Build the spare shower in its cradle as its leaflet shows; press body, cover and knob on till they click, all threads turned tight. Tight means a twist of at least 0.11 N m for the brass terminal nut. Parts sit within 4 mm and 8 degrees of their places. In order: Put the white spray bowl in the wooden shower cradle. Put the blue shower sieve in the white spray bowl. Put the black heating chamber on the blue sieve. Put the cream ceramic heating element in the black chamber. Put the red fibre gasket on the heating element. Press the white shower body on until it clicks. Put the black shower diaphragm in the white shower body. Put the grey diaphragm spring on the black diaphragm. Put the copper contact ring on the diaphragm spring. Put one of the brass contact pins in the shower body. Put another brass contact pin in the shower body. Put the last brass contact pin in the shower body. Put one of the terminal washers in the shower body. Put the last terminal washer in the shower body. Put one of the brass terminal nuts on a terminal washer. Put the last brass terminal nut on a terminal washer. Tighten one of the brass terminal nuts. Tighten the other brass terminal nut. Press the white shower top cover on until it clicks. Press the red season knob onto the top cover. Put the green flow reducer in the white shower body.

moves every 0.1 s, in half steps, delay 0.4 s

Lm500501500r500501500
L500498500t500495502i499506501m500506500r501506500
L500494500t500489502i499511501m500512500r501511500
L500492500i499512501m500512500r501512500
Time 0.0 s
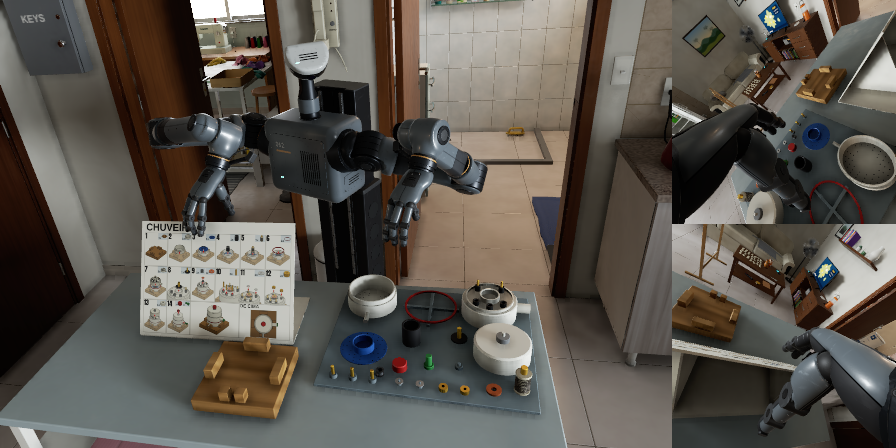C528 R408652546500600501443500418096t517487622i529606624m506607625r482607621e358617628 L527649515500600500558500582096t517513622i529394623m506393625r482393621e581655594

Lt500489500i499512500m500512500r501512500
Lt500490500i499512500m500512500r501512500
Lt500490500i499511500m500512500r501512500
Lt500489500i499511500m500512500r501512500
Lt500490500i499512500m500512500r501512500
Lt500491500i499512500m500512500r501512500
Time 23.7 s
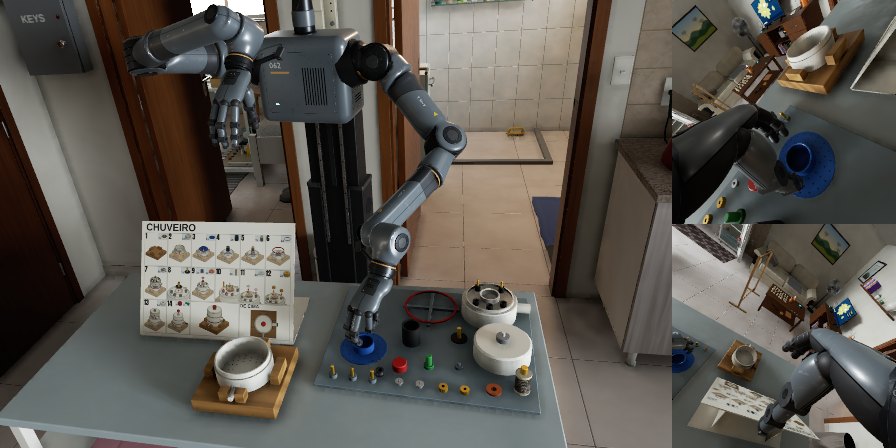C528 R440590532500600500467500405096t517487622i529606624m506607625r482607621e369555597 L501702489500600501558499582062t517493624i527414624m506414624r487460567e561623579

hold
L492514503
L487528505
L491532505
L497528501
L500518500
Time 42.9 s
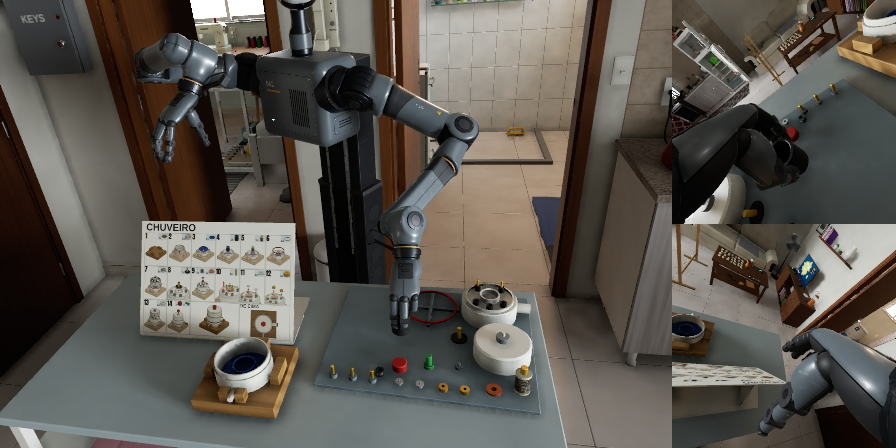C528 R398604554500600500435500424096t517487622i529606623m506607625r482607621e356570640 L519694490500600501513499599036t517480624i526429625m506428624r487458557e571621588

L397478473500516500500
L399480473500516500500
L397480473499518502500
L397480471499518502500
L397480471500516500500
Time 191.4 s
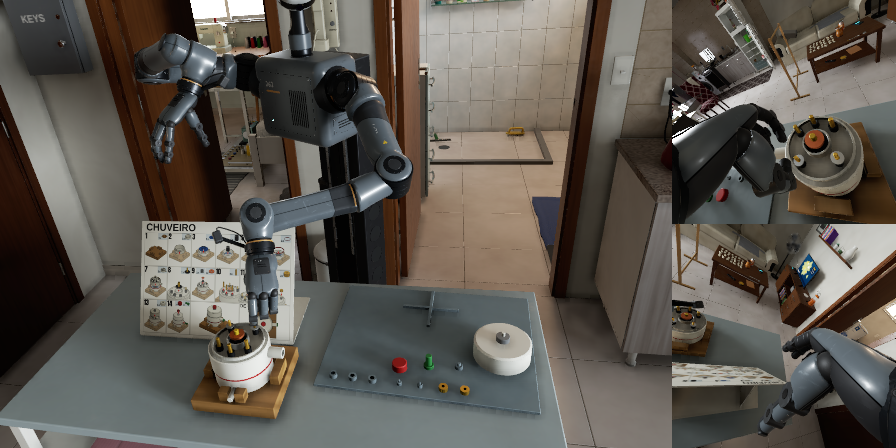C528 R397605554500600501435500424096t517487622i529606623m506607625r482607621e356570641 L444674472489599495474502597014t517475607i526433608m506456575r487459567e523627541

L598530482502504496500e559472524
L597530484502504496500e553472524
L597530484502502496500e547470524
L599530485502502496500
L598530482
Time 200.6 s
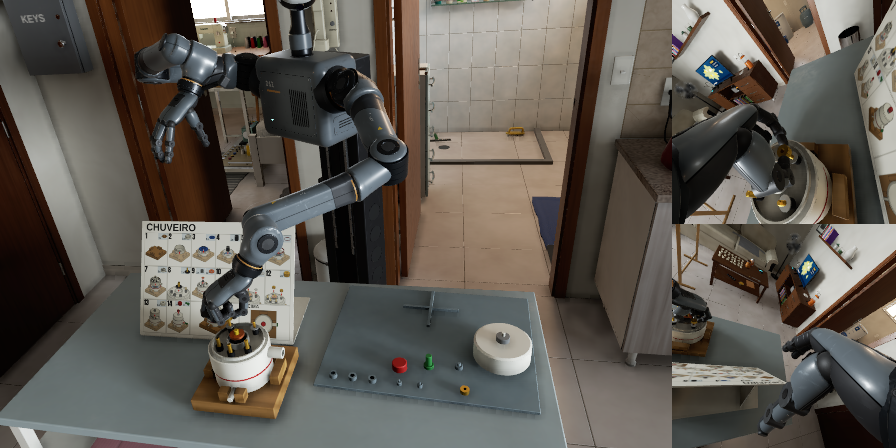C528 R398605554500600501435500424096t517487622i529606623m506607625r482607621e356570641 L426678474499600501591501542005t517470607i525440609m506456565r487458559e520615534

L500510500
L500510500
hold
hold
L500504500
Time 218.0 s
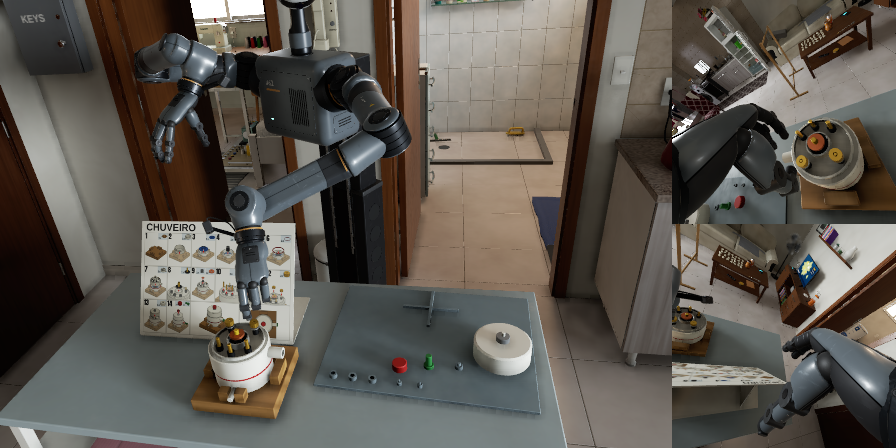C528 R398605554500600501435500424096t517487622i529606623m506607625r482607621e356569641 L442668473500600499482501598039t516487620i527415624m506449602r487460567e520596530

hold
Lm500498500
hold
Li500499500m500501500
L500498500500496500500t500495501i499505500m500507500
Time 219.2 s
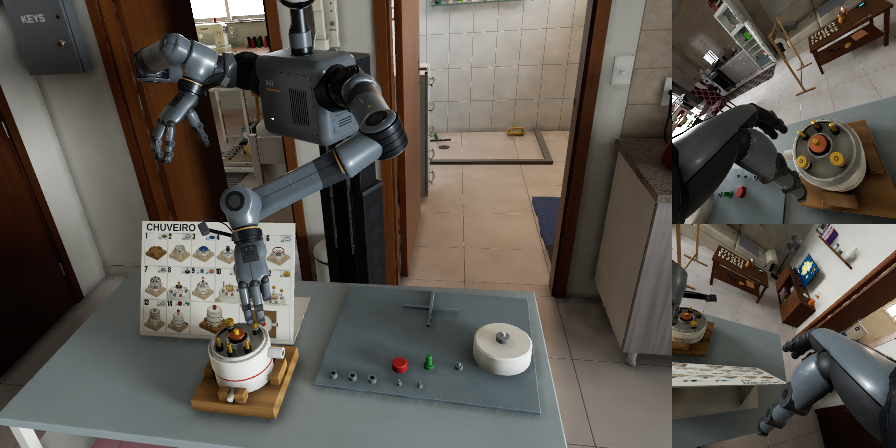C528 R398605554500600501435500424096t517487622i529606623m506607625r482607621e356569641 L442667473500600499470501596077t516501625i528409625m506406624r487460567e518597529

L498496499500462500500t500489500i499512500m500512500e461504495
L497498501500464500500t500489500i500505500m500512500
L496496500501464498500t500490500i500505500m500505500
L497498501501464498500t500489500m500504500
L497512501500474500500t501500500i500502500m500501500
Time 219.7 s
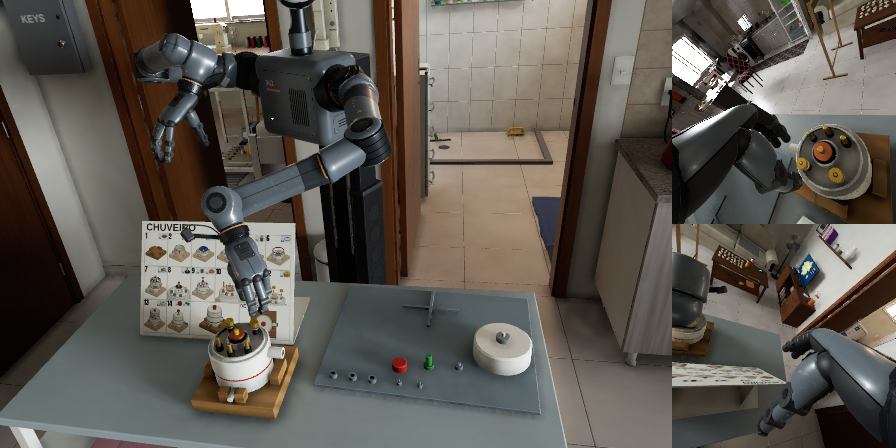C528 R398605554500600501435500424096t517487622i529606623m506607625r482607621e356569641 L441666473500600500440500580045t517488624i526428625m506426624r487460567e509600528

L498530499500486500500t501497499i500504499m500504499r500500498
L498536499500494500500t500497500i500501500m500501500r500500501
L500532500500498500500t500495500r500500501
L500522500t500496500r500500501
L499512502i500501500m500501500r500500499
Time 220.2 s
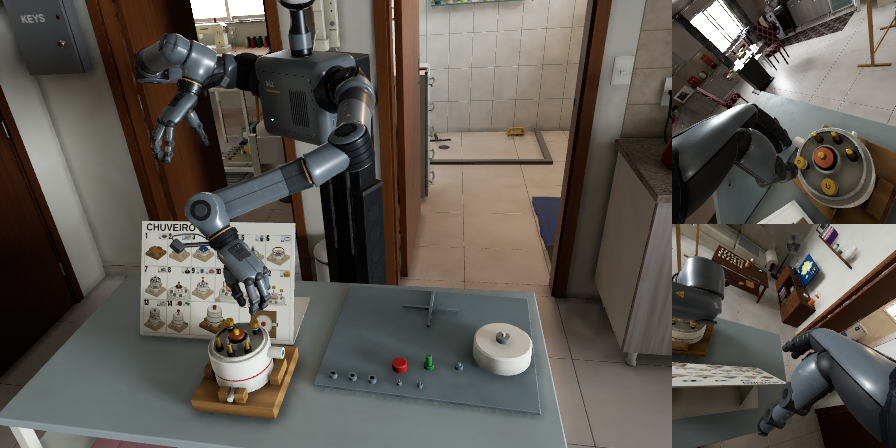C528 R398605554500600501435500424096t517487622i529606623m506607625r482607621e356570641 L440667473500600500419500559026t517477624i525435625m506435624r487460567e500602528

L499506502i500499500m500499500r500500499
Li500499500m500499500r500500501
Li500499500m500499500r500500501
hold
hold
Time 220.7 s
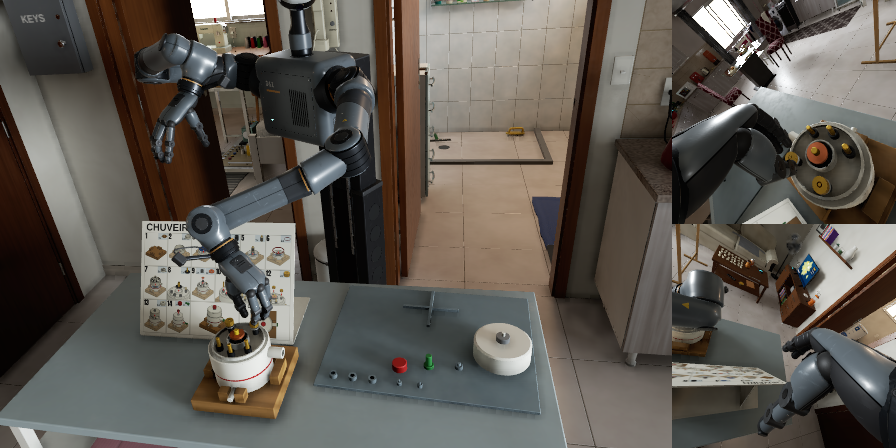C528 R398605554500600501435500424096t517487622i529606623m506607625r482607621e356570641 L440674473501600500418501558019t517472623i525436625m506436624r487460566e497606529

L500508500
L500516500t499498500i500503500m500503500
L500520500t499496500i500505500m500505500
L500518500500502500500t500496500i500505500
L502510501500516500500t500496500i500505500m500499500
L499504502500536500500t501500500i500501500m500501500e534488497
L501500503500566500500t501494498i500503498m500504498r500500498
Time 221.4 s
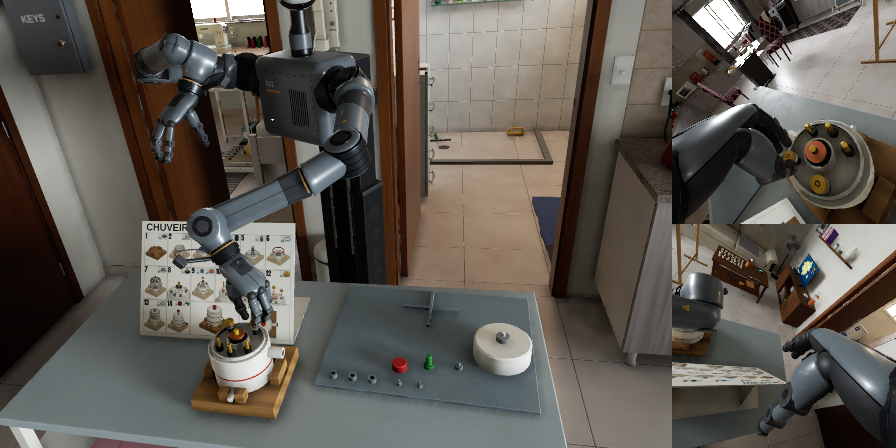C528 R398605554500600501435500424096t517487622i529606623m506607625r482607621e356570641 L440676473501600500418501558019t517471623i525436625m506436624r487460567e497607530

L501500503499590502500t501490497i500505498m500507498r500500497
L503500503499600502500t500490497m500507497r500500497e590466502
L503498503499600502500t500489497i500504499r500500497
L503498503499600502500t500488496i500505498m500507497r500500497
L501498503499602502500t500487496r500500497e566462514
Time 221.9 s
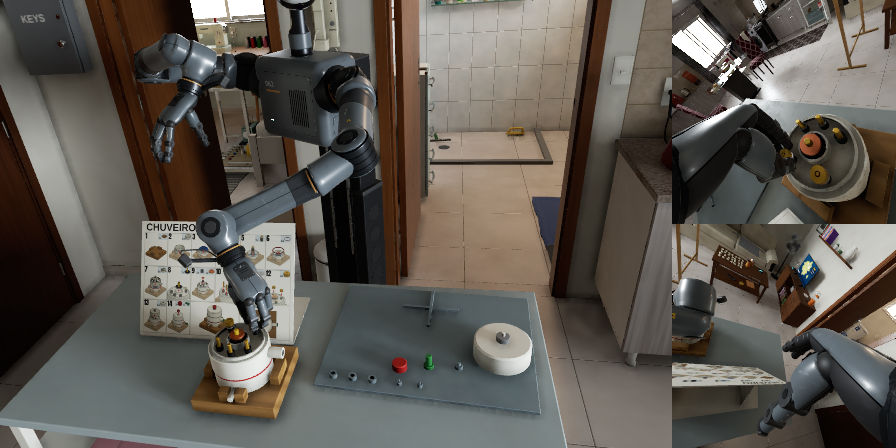C528 R397605554500600501435500424096t517487622i529606623m506607625r482607621e356570641 L440678473501600500437501578012t517468623i525441625m506438625r487460567e503605529

L501500503500602500500m500508497r500500497
L502498501500598500500t499488496r500500497
L503498499501576503500
L501498498501548503500t500491497i500504499m500506498
L501498498499508502500t500497499i500501500m500502499r500500501
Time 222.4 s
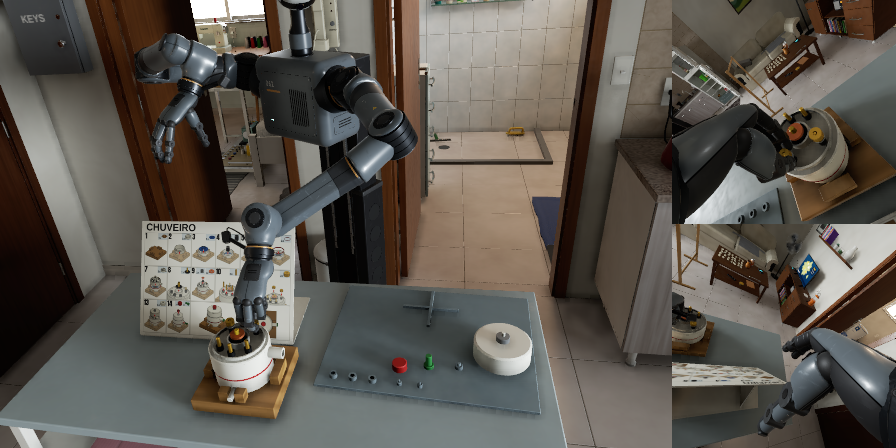C528 R398605554500600501435500424096t517487622i529606623m506607625r482607621e356570641 L440678474500600499527500596009t518466623i525442624m506439624r487460562e524596531

L499498497499468502500t501500500i500499500m500499500
L498498499500430500500t500501500i500498500m500499500e494520500
L498500499500406500500t501501500i500498500m500498500
L497500497500394500500t500502500i500498500
L497500497500388500500t500501500e433536483
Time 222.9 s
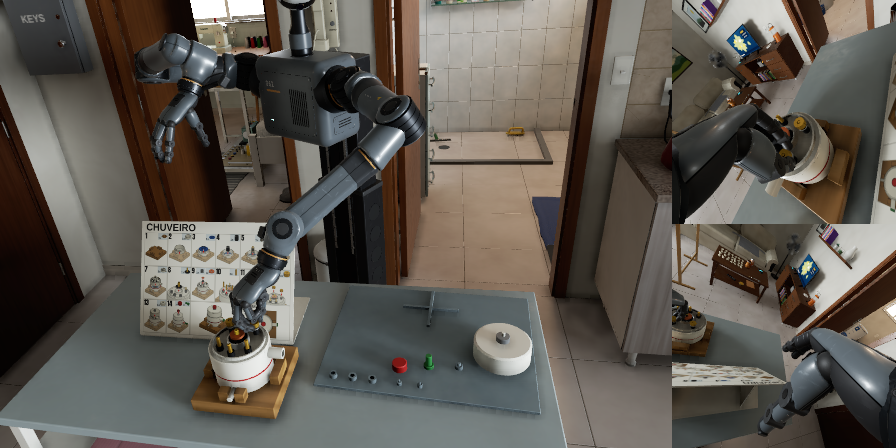C528 R398605554500600501435500424096t517487622i529606623m506607625r482607621e356570641 L440678474500600499573501568010t517467623i525442624m506438625r487460559e528591532

L497500497501386498500
L498500499501388498500i500499500r500500501
L498498499501388498500t500501500i500498500r500500504
L500498500501388498500e391530503
L500500500502390496500r500500504
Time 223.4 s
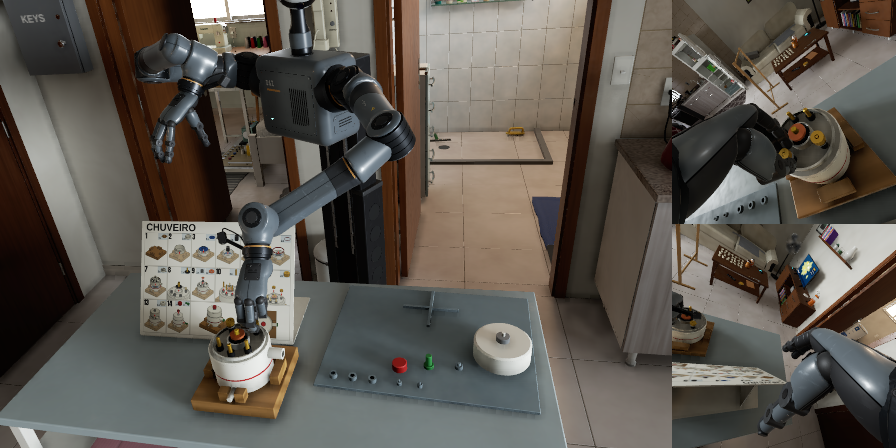C528 R398605554500600501435500424096t517487622i529606623m506607625r482607621e356570641 L440678473499600500497500600016t517469623i525439624m506436625r487460560e520599530

L498500499502394496500i500500501m500502500r500500504
L499502502503412499500t499496501i500503501m500506500
L499500502503440499500i500504500m500501499
L499498502501482498500t500496500i500505500m500500499
L498498504500524500500i500502499m500504499
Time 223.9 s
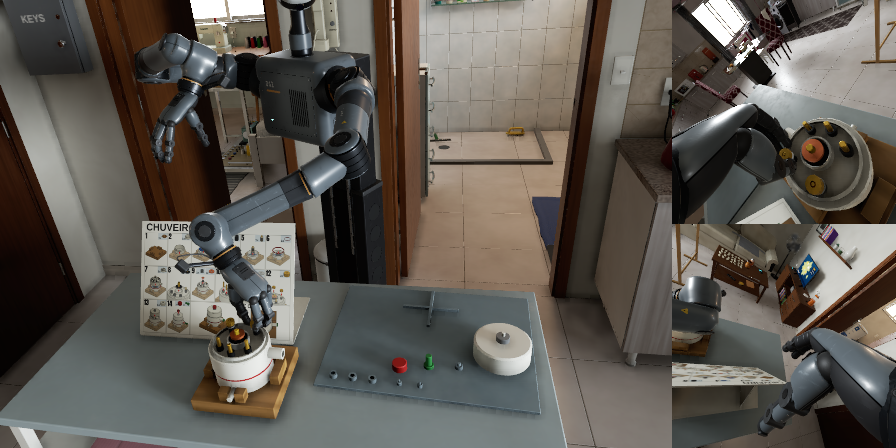C528 R398605554500600501435500424096t517487622i529606623m506607625r482607621e356570640 L440678472500600499412500548017t517470623i525437624m506436625r487460564e494608530

L499498502499562502500t501493497i500505498m500508498r500500498e577490476
L501498503499590502500t501490496i499507497m500509497r500500497
L501500503498604499500t501487495i499508497m500509496r500500497
L500500504498610499500t501486495r500500497e607468488
L498498504500612500500r500500497
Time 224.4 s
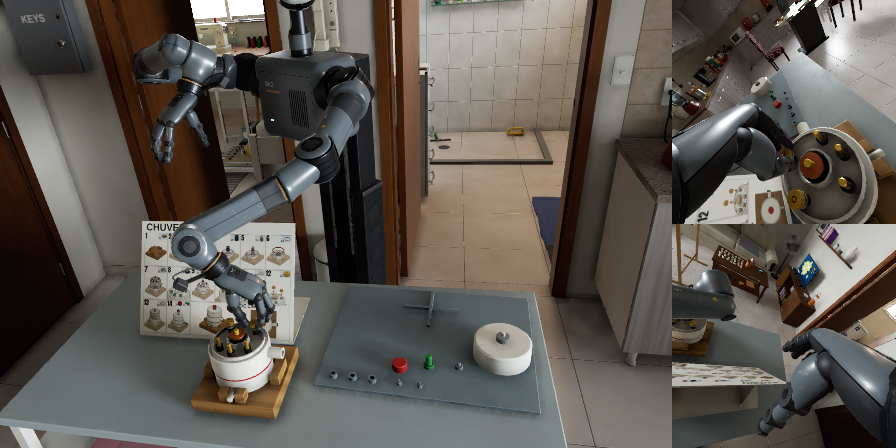C528 R397605554500600501435500424096t517487622i529606623m506607625r482607621e356570641 L440678472501600500401501513013t517467624i525439625m506437625r487460567e481610534

L500498504502612501500m500508497r500500497
L501498503501612503500t500486496r500500497e591460510
L501498503501612503500
L501498503499610502500r500499497
L502498501499606502500
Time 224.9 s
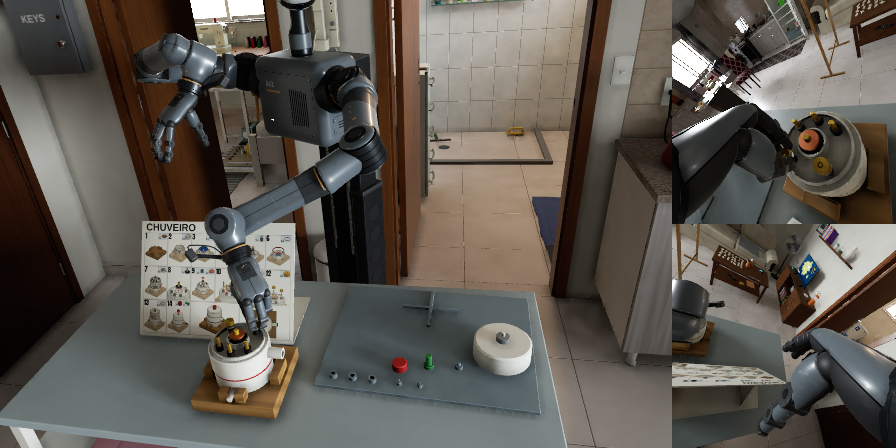C528 R398605554500600501435500424096t517487622i529606623m506607625r482607621e356570641 L440678473501600499454501589009t518466623i525441624m506439624r487460562e509603529

L503498499501590503500e520464504
L501498498501564503500t500487496i500506499r500499499
L499496497499526502500t500494498i500503499m500504498
L499498497499486502500t501500500i500500499m500499500r500500501
L499498497502446501500t500501500i500499500r500501501
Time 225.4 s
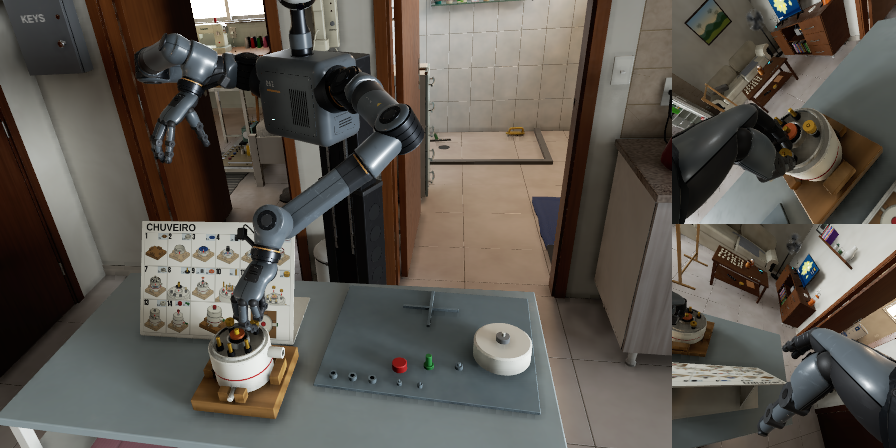C528 R398605554500600501435500424096t517487622i529606623m506607625r482607621e356570641 L440678474501600499553500585009t517466623i525441624m506439625r487459558e528594532

L498498499502414501500t500501500i500498500m500498500e484528496
L496500498500394500500t500501500i500498500m500498500
L497500497498388499500t500502500i500498500
L497500497499386497500m500499500e424538486
L497500497501386498500r500500501
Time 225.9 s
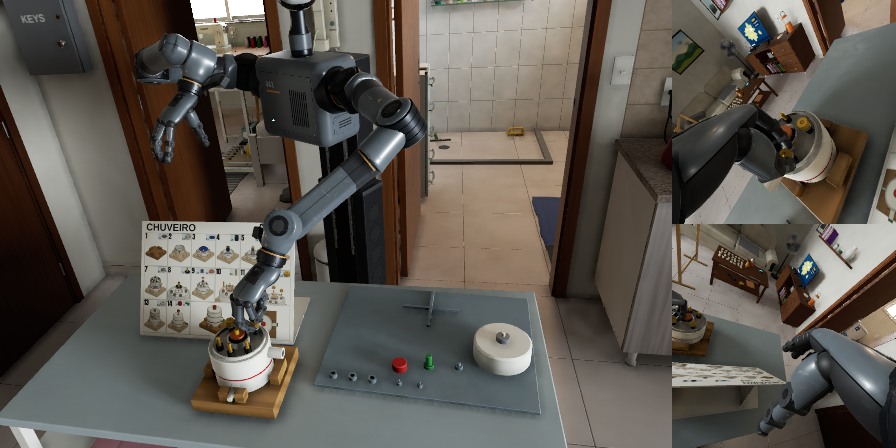C528 R398605554500600501435500424096t517487622i529606623m506607625r482607621e356570641 L440678474500600500561500579013t517468624i525440624m506438625r487459558e528593532

L497500497501388498500r500500503
L501500498501388498500i500499500r500501505e394534500
L500500500501388498500t500501500r500501506
L498498499502390496500i500498501
L500500500502404496500t500495500i500503501m500506500r500500504
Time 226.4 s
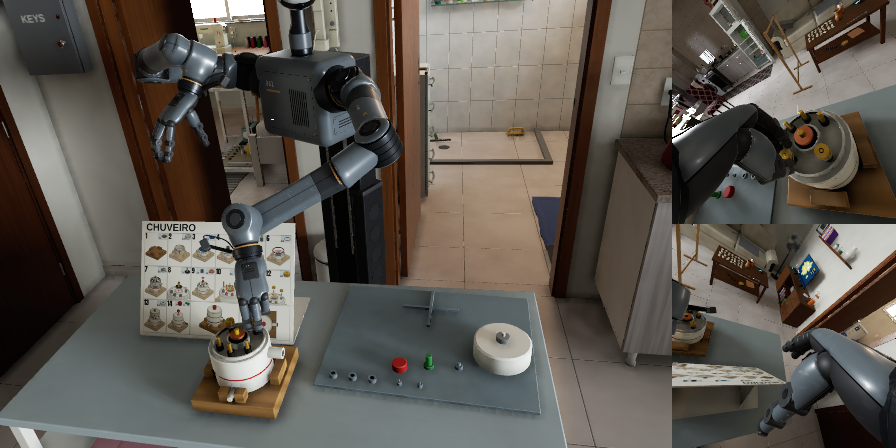C528 R398605554500600501435500424096t517487622i529606623m506607625r482607621e356570641 L440678473499600500464500593017t517470624i525437624m506436625r487459558e512602529

L499500502501430498500t500495500i500504500r500500502
L501500503501456498500t500495500i499506499m500501499
L499500502500480500500t500498499i500502499m500504498
Lt501492497i500504499m500506497r500499498
L499498502500500500500t501490496i500505498m500508497r500500497
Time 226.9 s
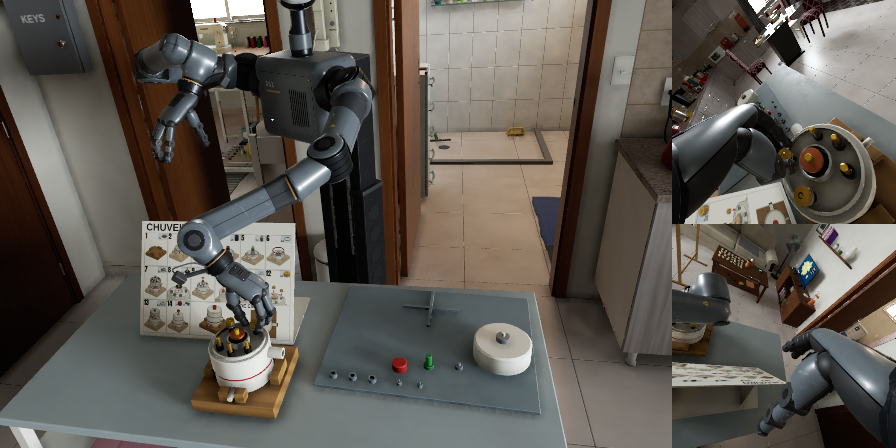C528 R398605554500600501435500424096t517487622i529606623m506607625r482607621e356570641 L440678472500600500402500521018t517470624i525436625m506436625r487460566e484610533

Lt501490497r500500497
Lr500500497
Lr500500497
Li500503499r500500497
L498496499r500500497
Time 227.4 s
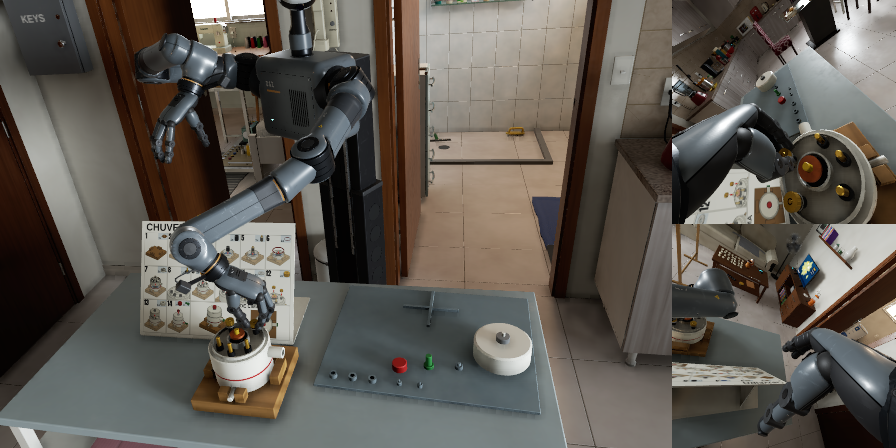C528 R398605554500600501435500424096t517487622i529606623m506607625r482607621e356570640 L440678473500600500400500501011t517466623i525441624m506438625r487459565e476611536

hold
Lr500499497
hold
hold
L499498502500518500500r500499499e527494487
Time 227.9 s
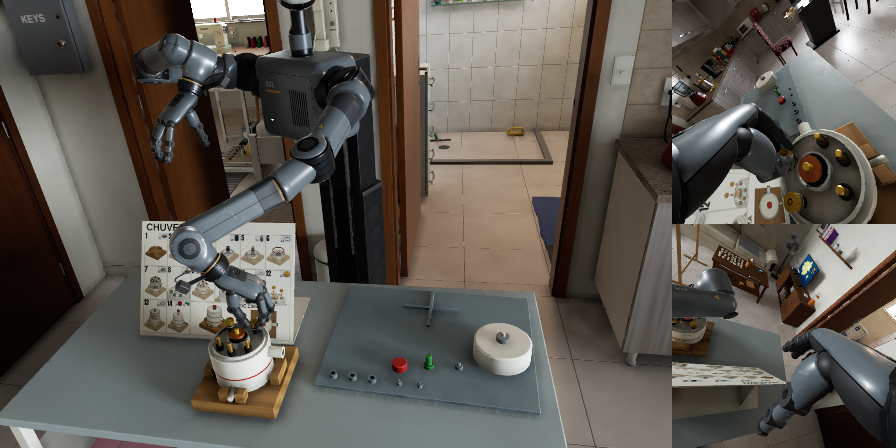C528 R398605554500600501435500424096t517487622i529606623m506607625r482607621e356570641 L440678472501600500400501501010t517466623i525441624m506438625r487460560e476610536

L499498502500542500500
L499498502500570500500i500504499r500499499
L498498504499594502500t500488497i500505499m500509497
L500498504499606502500t500487495i500506498m500509496e612474481
L500498506500610500500
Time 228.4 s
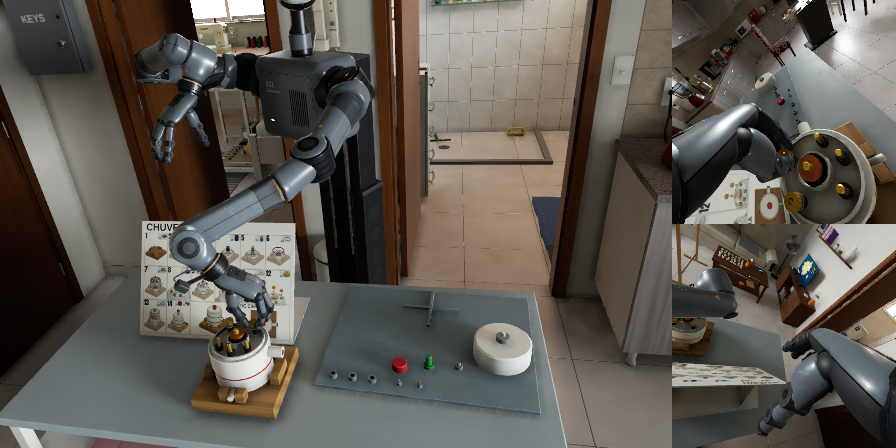C528 R398605554500600501435500424096t517487622i529606623m506607625r482607621e356570641 L440678472501600500400501506010t517466623i525441624m506438625r487458557e478610535

L500498506500612500500
L500498506499612502500t500487496e600460504
L502496505499610502500
L503496503499610502500
L502496501501610503500e559460514
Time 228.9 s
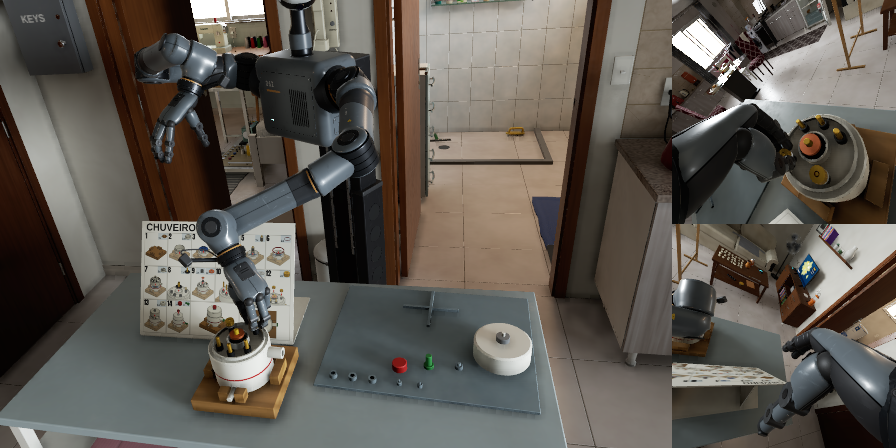C528 R398605554500600501435500424096t517487622i529606623m506607625r482607621e356570641 L439678473501600500440501580009t518466623i525442624m506438625r486457556e504605529

L502496501501606503500
L502496501499586502500
L501496498499558502500t500489496i500504499m500508497
L499494497501518503500t500495499i500501500m500503499
L499494497501478503500t500501500i500499500m500499500
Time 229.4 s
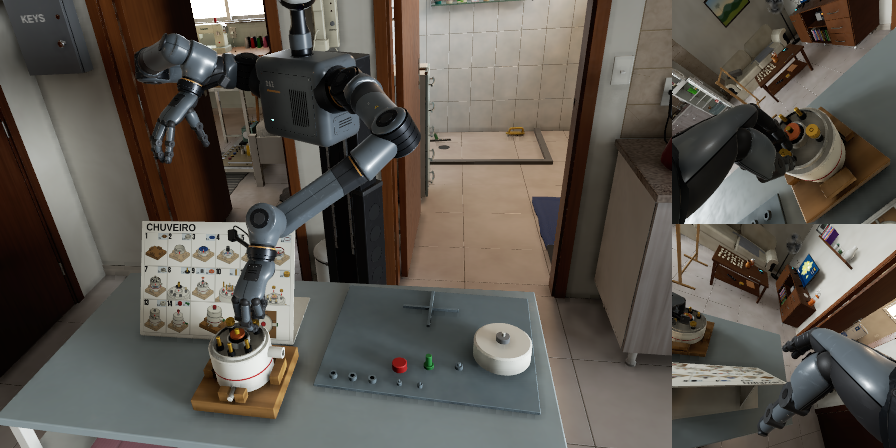C528 R398605554500600501435500424096t517487622i529606623m506607625r482607621e356570641 L440678474501600500538500592009t517466623i525442624m506438625r486457556e526595531

L498498499500438500500t500501500
L496498498500408500500t500501500i500498500m500498500e477530493
L496500498500394500500t500502500i500497500
L496500498500388500500i500498500m500499499
L499502497501386498500e420536484
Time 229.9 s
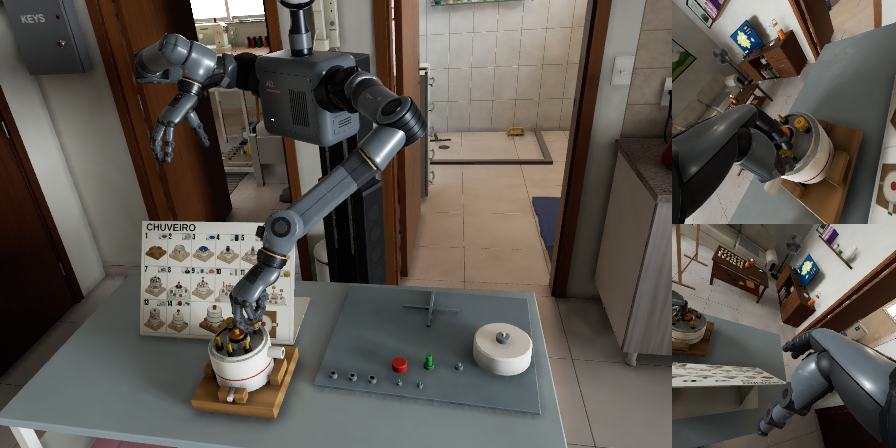C528 R398605554500600501435500424096t517487622i529606623m506607625r482607621e356570641 L440678474500600500569500572011t517467623i525441624m506437625r486457556e529591532

L499502497501386498500
L499498497499388497500
L501500498502388496500
L500500500502388496500e385528511
L500502500502390496500i500498501r500501503
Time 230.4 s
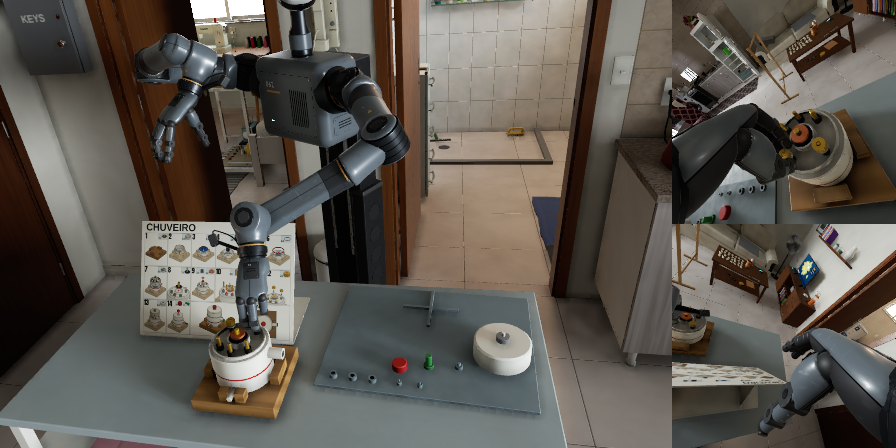C528 R398605554500600501435500424096t517487622i529606623m506607625r482607621e356570641 L440678473499600500481500598016t517469623i525439624m506434625r486457556e517600529

L500500500501410498500t500496500i500498501m500505500r500502510
L500500504501436498500m500501500
L500498504501474498500
L501500503500514500500i500502499m500502499
L502500501500554500500t500494498i500506499m500506498r500500499
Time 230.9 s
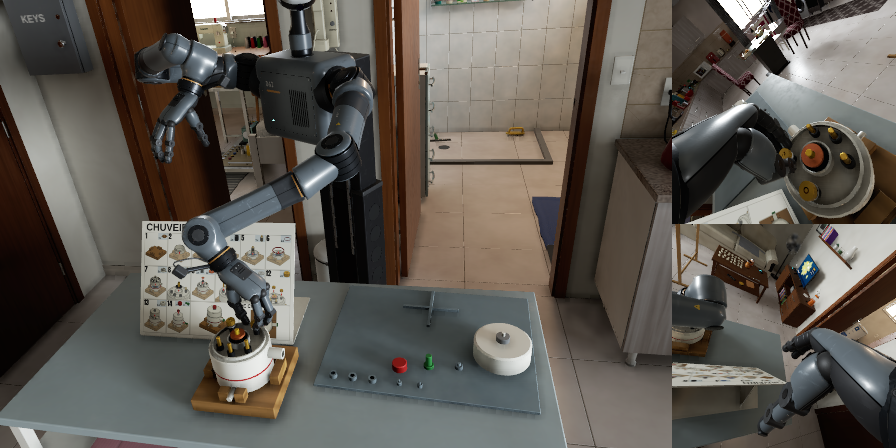C528 R398605554500600501435500424096t517487622i529606623m506607625r482607621e356570641 L440678472500600500406500533017t517469623i525438624m506434625r487458557e488609532

L501500503500584500500t501489496i499507498m500508497r500500497e592484475
L501498503500602500500t501487495i499507498m500507497
L501498503500608500500r500500497
L500498504499612502500t500487496m500507498r500500497e606464494
L500498504499612502500t500488496
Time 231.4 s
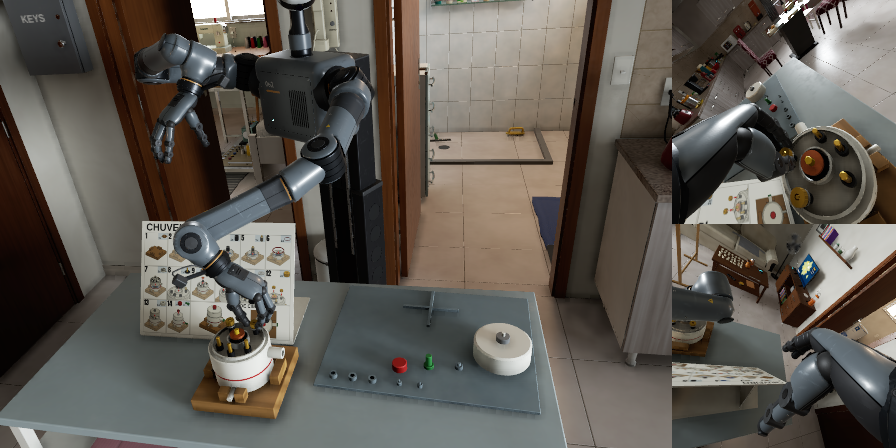C528 R397605554500600501435500424096t517487622i529606623m506607625r482607621e356570641 L440678473501600500403501524012t517466623i525438624m506436624r487459566e485610533

L501498503499612502500m500508497r500500497
L501498503499612502500e585462515
L502498501499612502500r500499497
L502500501502610501500
L501498498501596503500
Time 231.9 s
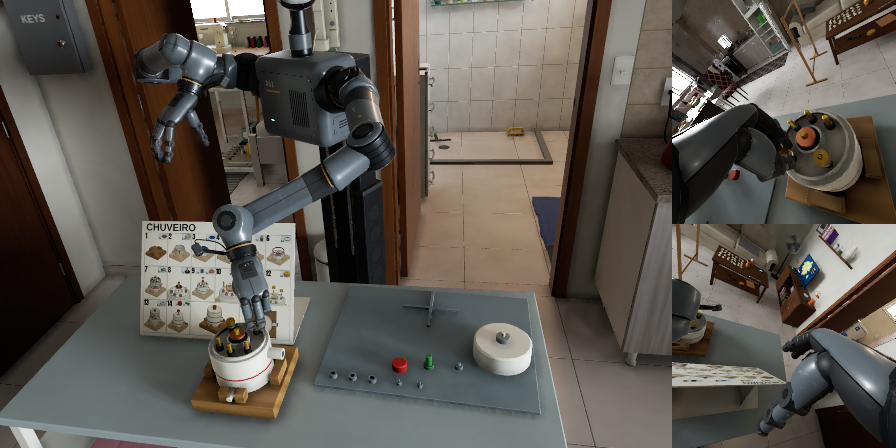C528 R398605554500600501435500424096t517487622i529606623m506607625r482607621e356570641 L440678473501600499469501595009t518464623i525440624m506437625r487459561e513602529

L501498498499570502500r500499499e506464500
L499498497499534502500t500493498i500503499m500504498
L497498497501492503500t500499500i500501500m500501500r500500501
L497498497502454501500t500501500i500499500m500499500r500501501
L498500499500420500500t500501500i500498500m500498500
